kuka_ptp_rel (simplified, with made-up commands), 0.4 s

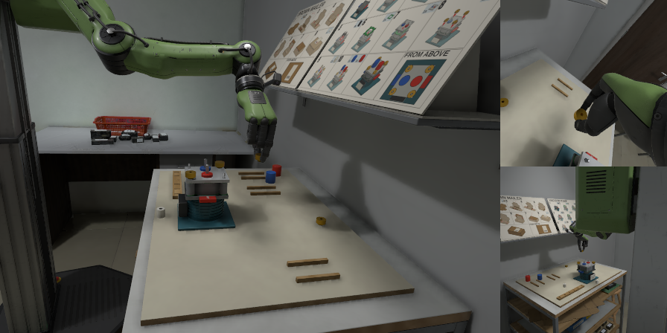R joints 26 41 61 -86 79, 476 -606 1019, 0 0 -100, -12 -99 0, 10, tips 15 29 124, 15 62 125, 7 45 63, -10 43 56. Torso joints 892. Base. Camera 172 -1184 1193, 42 86 -30, 91 -42 7

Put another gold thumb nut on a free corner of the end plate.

PTP_REL {A1 -3.50, A2 -0.78, A3 4.69, A4 -7.49, A5 9.73}
GRIP(0.0)
